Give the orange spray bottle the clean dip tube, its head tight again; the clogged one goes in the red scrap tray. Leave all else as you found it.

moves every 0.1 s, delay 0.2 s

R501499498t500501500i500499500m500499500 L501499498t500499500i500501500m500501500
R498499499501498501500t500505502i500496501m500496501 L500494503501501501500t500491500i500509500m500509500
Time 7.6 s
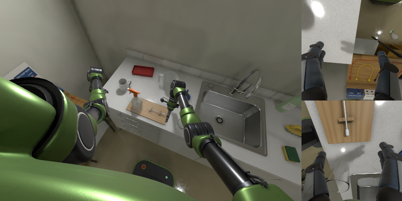C559 R537710354500600500537500593126t500425646i512574647m488574647e551630287 L402710383500600500463500407126t500575645i512426647m488426647e436636319

R495499500502496503500t500521506i500484505m500484505 L499488510502502503500t500488500i500512500m500512500
R490498501504493505500t500506502i500495501m500495501 L499478521504503505500t500489500i500511500m500511500
R486498501506490507500t500521504i500484504m500484504 L499470529505505506500t500489500i500511500m500511500
R482497501508487509500t500491496i500506497m500506497 L501461538507506508500t500489500i500511500m500511500
R479496501509485511500t500506501i500496501m500496501 L502453544508508509500t500489500i500511500m500511500
R476495501510483512500t500488496i500509497m500509497 L505448547509508510500t500489500i500511500m500511500
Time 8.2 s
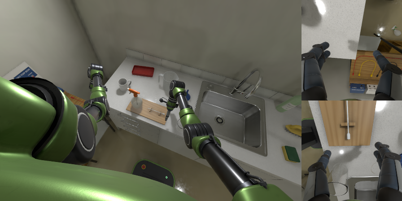C559 R534710355495600503531498595108t500438650i512563650m488563650e551631286 L401705389496600503460501408106t500562646i512439647m488439647e437634322

R474493501511481513500t500491497i500506498m500506498 L508444548509509510500t500498500i500499500m500499500
R474492500511480514500t500490496i500507497m500507497 L512442548510509510500t500488500i500509500m500509500
R475491499512479514500 L516441546510509509500t500497500i500504500m500504500
R476490498512479514500 L520441544510510509500t500496500i500504500m500504500
R477489497512479514500 L523440542509510508500t500494499i500505499m500505499
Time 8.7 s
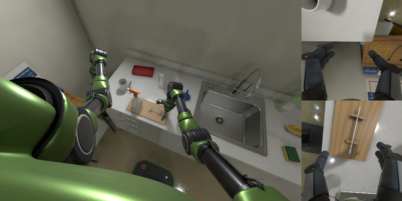C559 R523708356475596514507487599121t500431646i512568648m488568648e549635281 L403683410483597517449506414083t500550646i512450647m488450647e440627331

R479487496513480514500 L526440539509510508500t500478496i500516498m500516498
R481486495513480514500 L530440537509510507500t500499500i500501500m500501500
R483485494514480514500 L534440534509511507500t500506500
R485484494514480513500 L537441531509512506500
R487484493514480513500 L541442528508512505500
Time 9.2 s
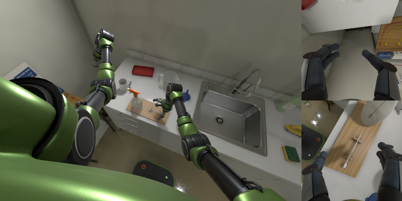C559 R512703356451585519481468593124t500429645i512570646m488570646e549639276 L412658429475591533436510424052t500532644i512464646m488464646e447619339

R489483493515480513500 L544443526508512505500
R492483492515480513500 L547444523508513505500
R494482492516481512500 L550446519507514504500
R497481491517481512500 L553448516507515504500
R500481491517482511500 L557449512506516503500
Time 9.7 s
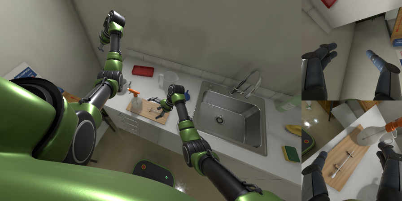C559 R506696354430569518464444575124t500429645i512570646m488570646e550643271 L429633443475584548422512438071t500545645i512456647m488456647e456611344

R503481490518482511500 L560452508505517503500
R506481491519482510500 L563455505504517503500
R509481491519483510500 L565459501504518503500
R512481492520483509500 L567463497503519502500
R515482491521484508500 L568467493502521502500
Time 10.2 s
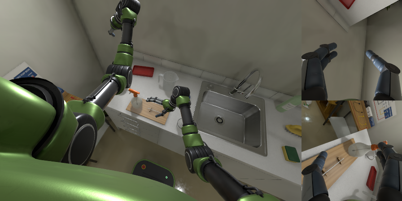C559 R505688350416553512458422546124t500429645i512570646m488570646e553646265 L454612449484579559410513459072t500545645i512456647m488456647e467606347

R519482492522485507500 L569470489501522502500
R522483492523485506500 L570475485500523503500
R525483492523486506500 L571479481499523503500
R528484493524487505500 L571485477498524503500
R531485493524488503500 L571489473498525503500
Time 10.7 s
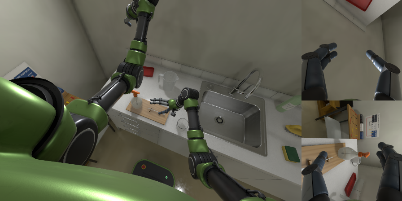C559 R511680347408540505461408509124t500429645i512570646m488570646e556648259 L483599447501577564401510489072t500545645i512456647m488456647e479603345

R535485495525490502500 L570493469497527504500
R538486495526491500500 L568497466497527504500
R541487496527493499500 L566501463496528505500
R544488497527494498500 L563505460496528505500
R547489497527496496500 L561508457495529506500
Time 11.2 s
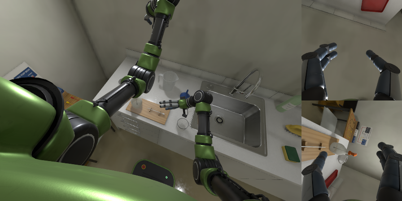C559 R525673345406534502467411469124t500429645i512570646m488570646e560651253 L514594436519580557404504526072t500545645i512456647m488456647e491604340

R550489498527497495500 L559511454495530506500
R553489497526499493500 L556514452495530506500
R555489498526501491500 L553516449496531506500
R557490497525503490500 L549519447496531507500
R558490496524504489500 L546521445496532508500
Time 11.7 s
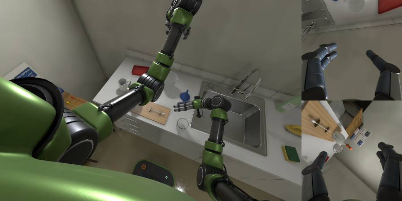C558 R545669345408538510465433435124t500429645i512570646m488570646e564652247 L541598418533586539423500564072t500545645i512456647m488456647e500609332

R558490495522506489500 L542524443496533508500
R558490494520507488500 L539525441496533508500
R556490494518508488500 L535527439497533507500
R553490493517508488500 L531528439497534507500
R548491492514508489500 L526527441498533507500
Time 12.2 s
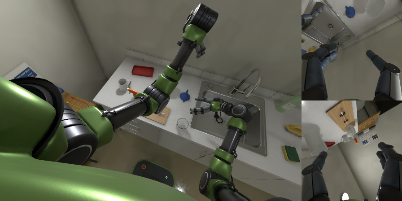C558 R571665344416545530453465419124t500429645i512570646m488570646e566654240 L561608394536592517462497592072t500545645i512456647m488456647e505616321

R543492491512508490500 L521526445498531507500
R537492491510507492500 L516523451499527506500
R531493492508506493500 L512520458499523504500
R524494494506505494500 L508516466499519503500
R518496495505504495500 L505512474499515502500
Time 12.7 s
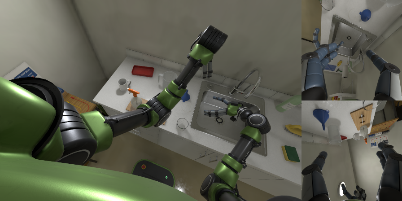C558 R594661341429549550439492421124t500429645i512570646m488570646e567654236 L573621368528596498512499599072t500545645i512456647m488456647e506626309

R512497496503503497500 L502508483500510502500
L500504491
hold
R499499499
hold
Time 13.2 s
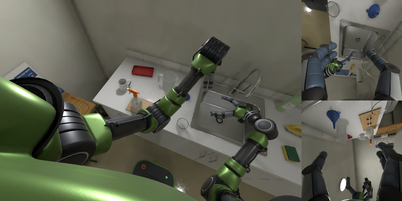C558 R601660340434550556435500424124t500429645i512570646m488570646e567654235 L576625359524597493529500596072t500545645i512456647m488456647e506629306

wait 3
R497498499 L497498498
hold
hold
L497499499
R498499499
hold
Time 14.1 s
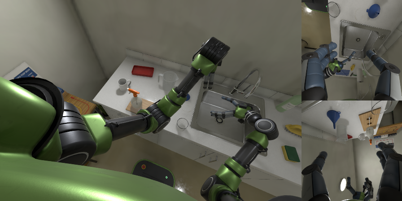C558 R601660340434550556435500424124t500429645i512570646m488570646e567654235 L575625358524597493529500596072t500545645i512456647m488456647e506629306

hold
B499507505
B497518513
B494531522
B492542530
B489553538
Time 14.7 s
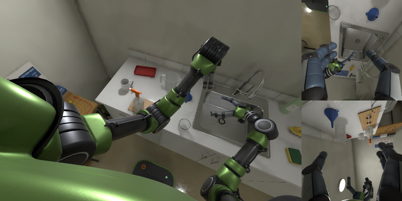C558 R599660340434549556435499424124t500429645i512570646m488570646e565654235 L574625359524597493529500596072t500545645i512456647m488456647e504629306

B488560543
B487564546
B486564547
L503499497500500500500 B486562546
B487558542
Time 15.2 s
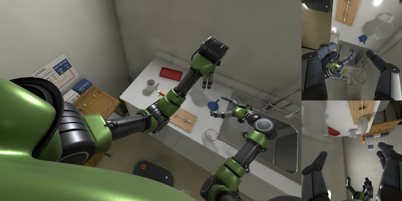C559 R600659339434550556435500424124t500429645i512570646m488570646e571654232 L575625358525597493529500596072t500545645i512456647m488456647e511629304

L502499497 B490552537
B492543531
B494531523
B496518514
hold
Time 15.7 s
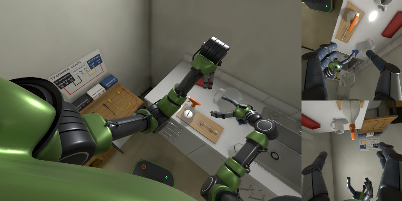C558 R601659339434550556435500424124t500429645i512570646m488570646e571654234 L576625358525597493529500596072t500545645i512456647m488456647e510629305

hold
hold
hold
hold
hold
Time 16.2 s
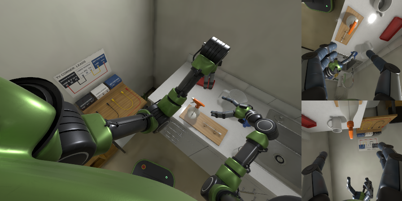C558 R600660340434550556435499424124t500429645i512570646m488570646e566654236 L575625359524597493529500596072t500545645i512456647m488456647e504629306

hold
hold
hold
hold
hold
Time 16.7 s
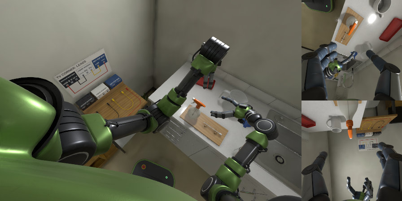C558 R601659340434550556435500424124t500429645i512570646m488570646e568654235 L576625358525597493529500596072t500545645i512456647m488456647e506629305

hold
hold
R497501500 L497502500
R498507499e501508501 L498507499e500507501
R499515499e501516501 L499515499e501515501
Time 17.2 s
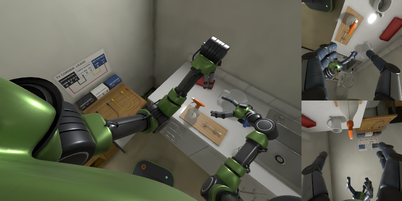C558 R600660340434550556435500424124t500429645i512570646m488570646e567654235 L575625359525597493529500596072t500545645i512456647m488456647e505629306

R499523499e501524501 L499522499e501523501
R499528499e501526501 L499528499e499527500
R499531500e500526500 L498531499e498528499
R498529499e500526500 L498530499e498527499
R498526499e501525501 L498527499e499526500
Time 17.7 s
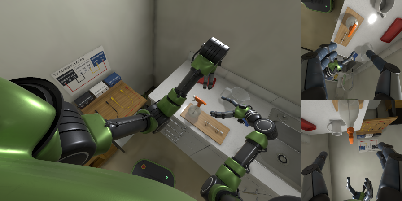C558 R600661340434550556435499424124t500429645i512570646m488570646e567653235 L575626359524597493529500596072t500545645i512456647m488456647e505628306

R498525499e501525501 L498525499e500525501
R499523499e501525502 L498523499e501524501
R499524500e501525502 L498523499e501524501
R499523500e501525502 L498524499e501524501
R499525500e501525501 L498525499e500525501
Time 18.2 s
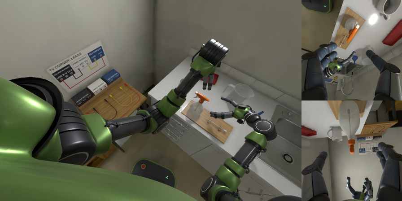C558 R601661340434550556435500424124t500429645i512570646m488570646e567653235 L575627358525597493529500596072t500545645i512456647m488456647e505628305

R499524499e501525501 L498524499e500525501
R498524499e501525501 L498524500e500525501
R498524499e501525501 L499524500e501525501
R498523499e501526501 L499523500e501524502
R499519499e502526502 L499519499e503523503
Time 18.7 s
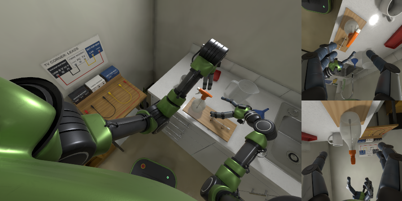C558 R601661340434550556435500424124t500429645i512570646m488570646e567653235 L575627359525597493529500596072t500545645i512456647m488456647e505628305

R499512499e502518502 L498512499e502516502
hold
hold
hold
hold
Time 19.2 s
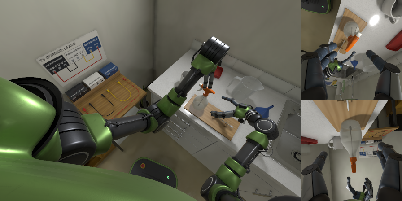C558 R601659340434550556435500424124t500429645i512570646m488570646e567654235 L575625358524597493529500596072t500545645i512456647m488456647e505629306

hold
hold
R494504506500499500500t500505501i500497501m500497501 L502509498t500495501i500505500m500505500
R487510512500497500500t500520505i500485504m500485504 L504519497
R480517519500495500500t500506501i500496501m500496501 L507532496t500495500
R475520523500495499500t500520503i500484503m500484503 L508538496500499500500t500495499i500503499m500503499
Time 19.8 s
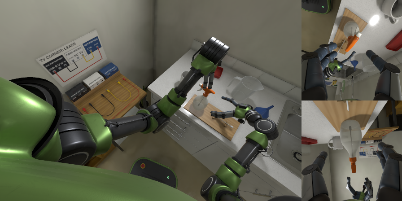C558 R600660340434550556435499424123t500429645i512570647m488570647e567654235 L575626359525597493529500596071t500544645i512457647m488457647e505629306

R474521524500496499500t500492497i500504498m500504498 L509541496t500484497i500512498m500512498
R474519522t500507500i500495500m500495500 L509539496t500499500i500501500m500501500
R476517518t500488497i500508497m500508497 L508534496500500499500t500503501
R479514514t500492498i500506498m500506498 L506528496
R482511511 L504522497
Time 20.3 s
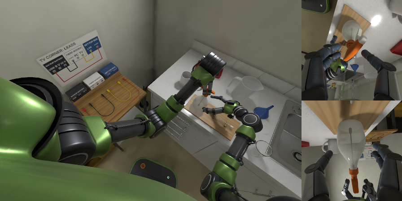C558 R591668349431550552440500420103t500441648i512560649m488560649e567654238 L580641357524597493528500596047t500531644i512467646m488467646e502634301

R487507508 L503517498
R491504505
L500504499
R498500500
hold
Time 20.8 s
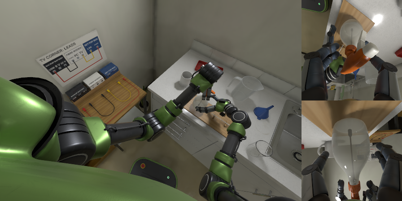C558 R584673354431550552440500420116t500433646i512566647m488566647e566654239 L582651356525597493528500596059t500539646i512462647m488462647e500636298

hold
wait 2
Rt500508500i500492500m500492500 L498498500t500495500i500505500m500505500
R499498500t500512500i500488500m500488500 L497497500
Rt500511500i500488500m500488500 Lt500495500i500505500m500505500
R499498500501499500500t500511500i500488500m500488500 L498497500i500501500m500501500
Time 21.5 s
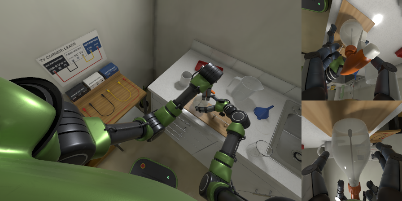C558 R584673354431550552440500420109t500437646i512562647m488562647e566654239 L582651356525597493528500596056t500537646i512464647m488464647e500636298

Rt500511500i500488500m500488500 Lt500492498i500506499m500506499
Rt500511500i500488500m500488500 Lt500496499i500503499m500503499
Rt500499500i500501500m500488500 Lt500490498i500508499m500508499
Rt500506500i500494500m500498500 Lt500503501i500499501m500499501
Rt500514500i500489500m500493500
